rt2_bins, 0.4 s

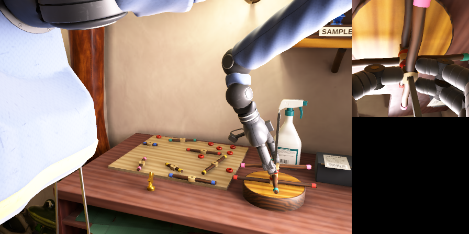R 649 -458 104, 28 -38 -88, 95 24 20, 15, tips 0 -21 159, 15 16 160, -15 18 161. Base. Camera -331 -591 524, 87 42 -27, 43 -90 0

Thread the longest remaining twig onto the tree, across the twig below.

0 128 128 127 128 128 128 255 128 127 129 128 128 128 128 130 129 128 128 128
